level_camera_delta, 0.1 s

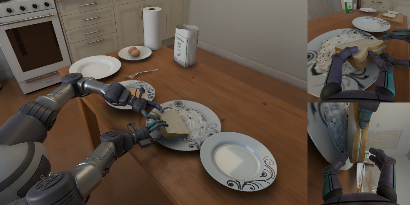R 19 491 502, 85 18 49, 16 -98 8, 37, tips 0 -25 96, 8 24 97, -8 24 97. L 9 480 574, 89 29 -34, -37 4 -93, 23, tips 0 22 96, 8 -6 96, -8 -18 98. Camera 559, -1 60 80, 100 2 0

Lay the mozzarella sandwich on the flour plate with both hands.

R478498487500500500501t500500500i500500500m500500501 L504504509502510503485t500496499i500501500m500505499
